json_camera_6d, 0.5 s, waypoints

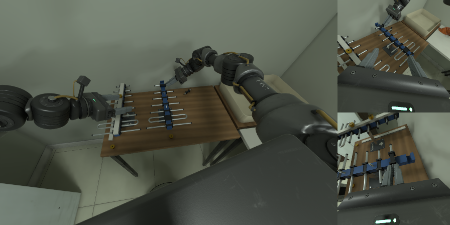R -2 -188 788, -80 47 39, -13 -76 64, 6. L -187 -38 485, 59 -17 79, 72 55 -42, 80. Base. Head -21 53. Camera 683, 0 -60 -80
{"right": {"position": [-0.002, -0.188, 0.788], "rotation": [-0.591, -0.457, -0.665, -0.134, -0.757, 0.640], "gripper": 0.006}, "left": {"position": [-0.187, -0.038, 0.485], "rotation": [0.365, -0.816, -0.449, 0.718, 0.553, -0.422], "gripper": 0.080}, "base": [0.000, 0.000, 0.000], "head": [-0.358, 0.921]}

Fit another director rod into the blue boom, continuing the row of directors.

{"right": {"position": [-0.003, -0.181, 0.799], "rotation": [-0.591, -0.457, -0.665, -0.134, -0.757, 0.639], "gripper": 0.000}, "left": {"position": [-0.187, -0.038, 0.485], "rotation": [0.365, -0.816, -0.449, 0.718, 0.553, -0.422], "gripper": 0.080}, "base": [0.000, 0.000, 0.000], "head": [-0.357, 0.921]}
